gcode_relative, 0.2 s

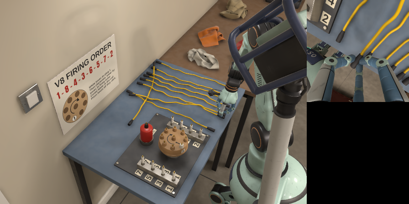R 208 -214 879, 5 16 -99, 3 -99 -16, 6, tips 0 -15 144, 6 7 140, -5 8 140. Base. Camera -7 830 1904, 37 -63 -69, -86 -52 1

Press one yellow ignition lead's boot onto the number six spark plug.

G91 G1 X-3.8 Y-6.2 Z45.3 A6.3 B-7.4 C5.0 S0.0
